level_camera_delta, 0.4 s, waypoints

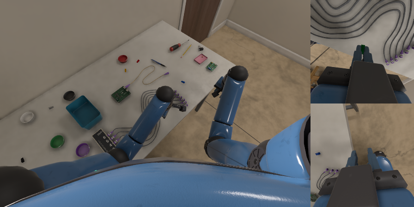R 363 704 439, 7 98 19, 74 8 -66, 30. L 48 734 323, 3 100 5, 44 -6 89, 9. Base. Head -6 62. Camera 802, 0 88 47, 100 0 0

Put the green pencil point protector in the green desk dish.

R500500500500500500500 L360466465512505501491 B500500500 E501500
